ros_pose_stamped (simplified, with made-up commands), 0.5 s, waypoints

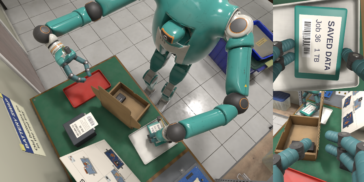R 588 -176 243, 0 88 -47, 99 7 13, 20, tips 0 -19 146, 12 18 147, -12 18 147. L 534 231 36, -8 -17 -98, -86 50 -1, 70, tips 0 44 146, 12 -43 147, -12 -44 146. Base. Camera 782 206 911, -38 -22 -90, -61 79 6
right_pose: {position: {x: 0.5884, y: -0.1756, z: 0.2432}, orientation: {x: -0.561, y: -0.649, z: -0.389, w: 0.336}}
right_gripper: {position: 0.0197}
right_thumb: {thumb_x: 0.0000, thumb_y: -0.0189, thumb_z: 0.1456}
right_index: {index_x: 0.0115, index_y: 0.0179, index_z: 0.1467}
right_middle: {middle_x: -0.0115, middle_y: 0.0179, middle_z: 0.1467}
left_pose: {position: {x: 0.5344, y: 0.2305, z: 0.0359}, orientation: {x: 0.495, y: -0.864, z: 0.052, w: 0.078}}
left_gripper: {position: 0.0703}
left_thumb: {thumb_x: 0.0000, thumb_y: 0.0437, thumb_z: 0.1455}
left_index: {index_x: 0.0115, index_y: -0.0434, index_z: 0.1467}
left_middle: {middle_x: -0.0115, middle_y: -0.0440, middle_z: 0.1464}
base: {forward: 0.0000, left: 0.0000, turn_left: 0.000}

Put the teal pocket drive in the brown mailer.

right_pose: {position: {x: 0.5880, y: -0.1759, z: 0.2435}, orientation: {x: -0.561, y: -0.649, z: -0.389, w: 0.336}}
right_gripper: {position: 0.0205}
right_thumb: {thumb_x: 0.0000, thumb_y: -0.0191, thumb_z: 0.1457}
right_index: {index_x: 0.0115, index_y: 0.0182, index_z: 0.1470}
right_middle: {middle_x: -0.0115, middle_y: 0.0182, middle_z: 0.1470}
left_pose: {position: {x: 0.5235, y: 0.2262, z: 0.0852}, orientation: {x: 0.627, y: -0.773, z: 0.066, w: 0.072}}
left_gripper: {position: 0.0486}
left_thumb: {thumb_x: 0.0000, thumb_y: 0.0300, thumb_z: 0.1444}
left_index: {index_x: 0.0115, index_y: -0.0313, index_z: 0.1457}
left_middle: {middle_x: -0.0115, middle_y: -0.0313, middle_z: 0.1455}
